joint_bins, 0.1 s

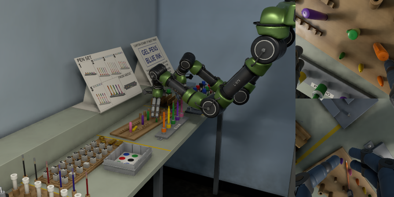R joints -21 25 104 -31 -102 -139, 586 -82 952, -3 2 -100, -83 55 3, 14, tips 0 -16 146, 12 15 147, -12 16 147. L joints -10 32 84 21 -101 125, 646 118 905, -3 25 -97, 32 -92 -25, 126, tips 0 75 146, 12 -74 147, -12 -74 147. Torso joints 575. Base. Camera -95 1711 1545, 42 -85 -30, -90 -44 0

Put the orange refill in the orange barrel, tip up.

128 128 128 128 128 128 29 128 128 128 128 128 128 128 128 128 128 128 128 128 128 128 255 128 128 128 128 128 128 128 128 128 128 128 128 128
